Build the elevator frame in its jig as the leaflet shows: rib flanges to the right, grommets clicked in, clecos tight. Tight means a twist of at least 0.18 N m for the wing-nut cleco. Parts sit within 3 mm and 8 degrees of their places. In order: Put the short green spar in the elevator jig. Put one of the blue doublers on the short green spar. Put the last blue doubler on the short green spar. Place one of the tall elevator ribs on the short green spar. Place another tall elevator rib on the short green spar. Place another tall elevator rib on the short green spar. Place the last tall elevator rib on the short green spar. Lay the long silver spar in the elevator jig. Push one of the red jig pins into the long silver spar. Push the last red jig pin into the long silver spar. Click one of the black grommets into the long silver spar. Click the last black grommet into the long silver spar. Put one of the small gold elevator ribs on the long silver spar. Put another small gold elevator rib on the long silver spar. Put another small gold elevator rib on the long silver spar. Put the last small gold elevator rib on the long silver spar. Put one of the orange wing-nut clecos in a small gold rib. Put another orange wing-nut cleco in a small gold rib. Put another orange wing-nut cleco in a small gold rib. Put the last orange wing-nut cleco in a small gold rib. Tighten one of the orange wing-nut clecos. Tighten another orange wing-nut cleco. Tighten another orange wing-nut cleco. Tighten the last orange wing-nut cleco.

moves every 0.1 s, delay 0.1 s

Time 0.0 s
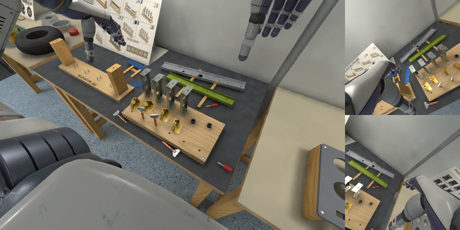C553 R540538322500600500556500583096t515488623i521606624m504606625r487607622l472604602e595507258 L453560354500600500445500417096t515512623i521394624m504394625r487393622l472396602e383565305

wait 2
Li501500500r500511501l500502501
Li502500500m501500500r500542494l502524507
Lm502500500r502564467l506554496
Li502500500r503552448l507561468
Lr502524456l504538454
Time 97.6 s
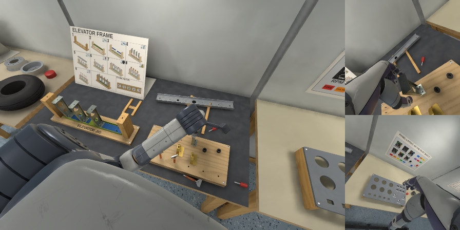C553 R646538235500600500556500583096t515488623i521606624m504606625r487607622l472604602e624549159 L526641337499600499469499405039t515491624i515416625m506456574r490460566l478461559e452635289

hold
Lt500495500i500504500
Li500505500
Lt500495500
Lt500496500i500505500
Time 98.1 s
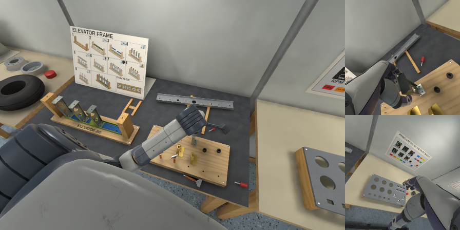C553 R646538235500600500556500583096t515488623i521606624m504606625r487607622l472604602e624549159 L526641337500600499469499405034t515487624i515420626m506456574r490460566l478461559e451635289

Lt500497500i500505500
Lt500497500i500505500
Lt500501500i500501500
Lt501494499i501506499m500500499r500500499
Lt501487498i501513498m500500497r500500497l501500498
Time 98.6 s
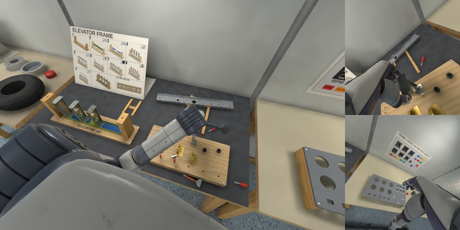C553 R646538235500600500556500583096t515488623i521606624m504606625r487607622l472604602e624549159 L526641337500600499469499405030t515485624i515423626m506456574r490460566l478461559e451635289

Lt501482497i502517497
Lm500500497r500500497l501499497
Lt501481497i502518496m500500497r500500497
Lm500500497l501500498
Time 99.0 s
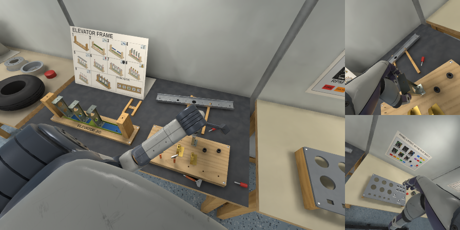C553 R646538235500600500556500583096t515488623i521606624m504606625r487607622l472604602e624549159 L526641337500600499469499405027t515483624i516425625m506456571r490460563l479461557e451635289

Lt501482497m500500497r500500497l500500498
Lm500500497l500500498
hold
L500495500m500500497r500499497l500499498
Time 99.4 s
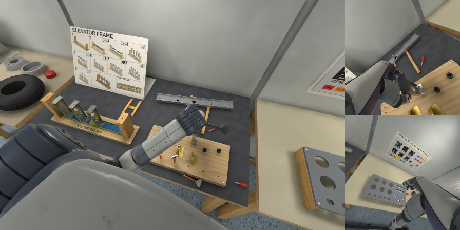C553 R646538235500600500556500583096t515488623i521606624m504606625r487607622l472604602e624549159 L526641337500600499469499405027t515483624i515425625m506456567r490460560l479460554e451635289

L500489500
L497485501
L493484503m500499498r499499499l500499498
L481484509
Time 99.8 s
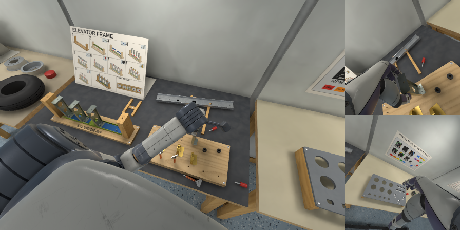C553 R646538235500600500556500583096t515488623i521606624m504606625r487607622l472604602e624549159 L525637337500600499469499405027t515483624i515425625m506456564r490459557l479459552e453635290

L469486515
L459486519r500498499
L454485522e467492509
L452484523e466490509
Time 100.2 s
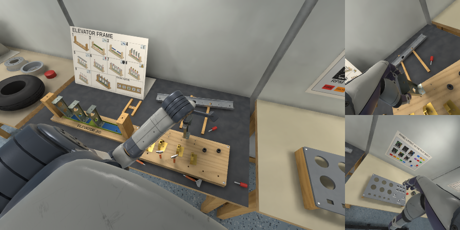C553 R646538235500600500556500583096t515488623i521606624m504606625r487607622l472604602e624549159 L513631343500600500469499405028t515483624i515425625m506455563r490458556l478459551e446633293

L453484523e468490506
L453485522e469490503
L453487522
L451489522
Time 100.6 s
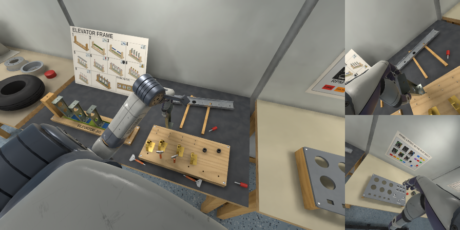C553 R646538235500600500556500583096t515488623i521606624m504606625r487607622l472604602e624549159 L493624352500600499469499405028t515483624i515425625m506455563r490457556l478459551e432629296

L450491521
L450494521
L450498520500499501500
L450503520
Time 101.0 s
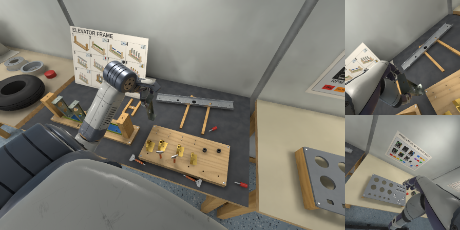C553 R646538235500600500556500583096t515488623i521606624m504606625r487607622l472604602e624549159 L472620361500600499469499405028t515483624i515425625m506455563r490457556l478459551e420624294

L449508519
L450513516
L450518513
L451521505
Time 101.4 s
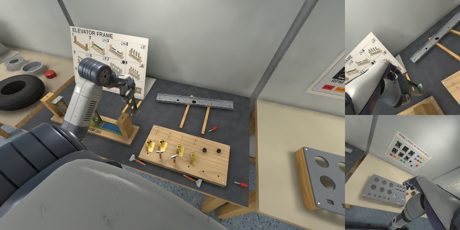C553 R646538235500600500556500583096t515488623i521606624m504606625r487607622l472604602e624549159 L450623369499600499470499405028t515483624i515425625m506455563r490457556l478459551e411622288

L453523496
L462521482
L473518471e501507459
L484513468
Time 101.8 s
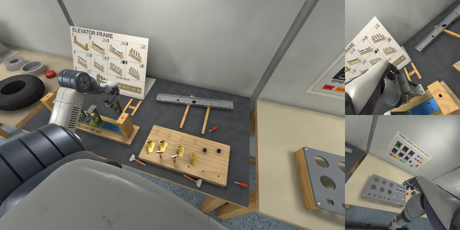C553 R646538235500600500556500583096t515488623i521606624m504606625r487607622l472604602e624549159 L431633367499600499470499405028t515483624i515425625m506455563r490457556l478459551e408622275

L493508474
L498504485
hold
L500500500
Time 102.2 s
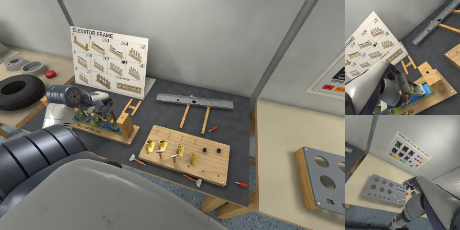C553 R646538235500600500556500583096t515488623i521606624m504606625r487607622l472604602e624549159 L426636357499600500470499405028t515483624i515425625m506455563r490457556l478459551e409624262

hold
hold
L500502499
L500504500
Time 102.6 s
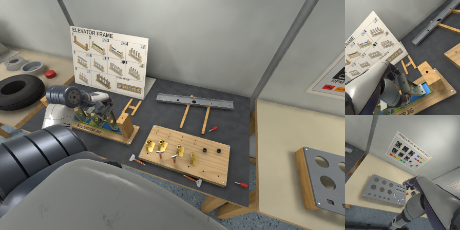C553 R646538235500600500556500583096t515488623i521606624m504606625r487607622l472604602e624549159 L426637357499600499470499405028t515483624i515425625m506455563r490457556l478459551e409624262

L500506500
L500506500
L500506500499500500500
L500506500
